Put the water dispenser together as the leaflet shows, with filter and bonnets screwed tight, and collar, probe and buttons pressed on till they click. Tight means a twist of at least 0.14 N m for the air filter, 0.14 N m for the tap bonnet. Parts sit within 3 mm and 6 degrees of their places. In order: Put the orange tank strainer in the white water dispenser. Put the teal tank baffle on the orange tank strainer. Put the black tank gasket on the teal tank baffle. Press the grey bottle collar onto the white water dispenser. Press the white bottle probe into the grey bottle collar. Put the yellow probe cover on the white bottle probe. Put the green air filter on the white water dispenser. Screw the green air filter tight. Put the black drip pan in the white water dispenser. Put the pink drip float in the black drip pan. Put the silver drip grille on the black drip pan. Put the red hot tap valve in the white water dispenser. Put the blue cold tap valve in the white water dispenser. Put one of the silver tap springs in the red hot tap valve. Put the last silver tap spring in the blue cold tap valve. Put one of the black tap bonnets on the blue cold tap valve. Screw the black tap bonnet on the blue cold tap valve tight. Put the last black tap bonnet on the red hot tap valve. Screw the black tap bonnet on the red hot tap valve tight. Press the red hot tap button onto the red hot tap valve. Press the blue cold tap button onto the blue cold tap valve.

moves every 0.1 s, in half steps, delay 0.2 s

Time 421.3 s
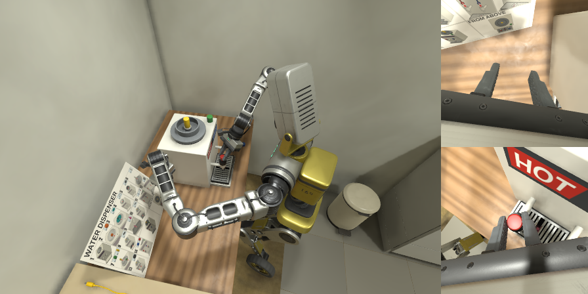C549 R498716412457585471444500583024e557649488 L432725378500600501552500585050e467678315

R500512500
R500514500
R500516500
R502516500502500498500
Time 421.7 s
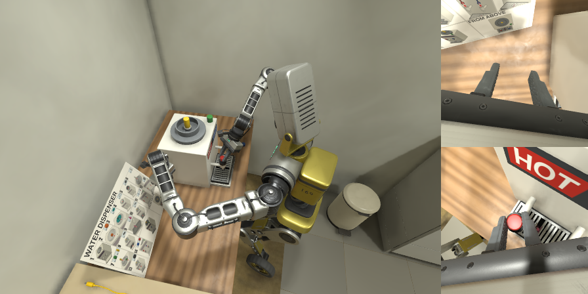C549 R498718412456585471444500583024e557650488 L432725378500600501552500585050e467678315

hold
hold
R498500500500500500500
hold
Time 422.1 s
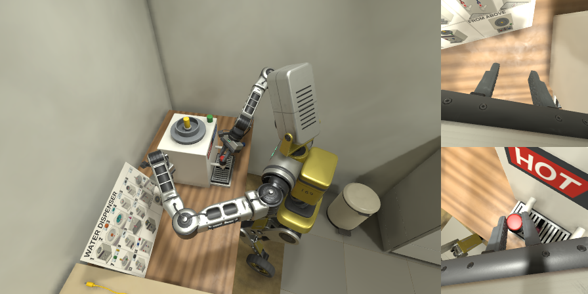C549 R497718412455585471444499583024e557650488 L432725378500600501552500585050e467678315

hold
hold
R500500500
hold
hold
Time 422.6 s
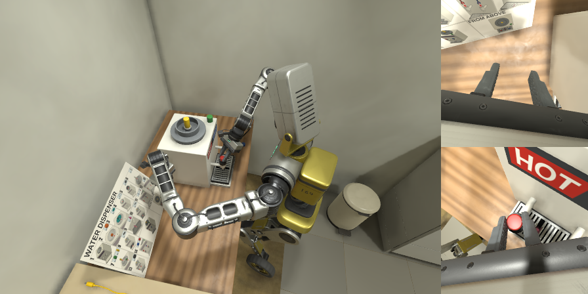C549 R497718412456585471444499583024e557650488 L432725378500600501552500585050e467678315

hold
R500500500500500500514
R500500500500500500512
hold
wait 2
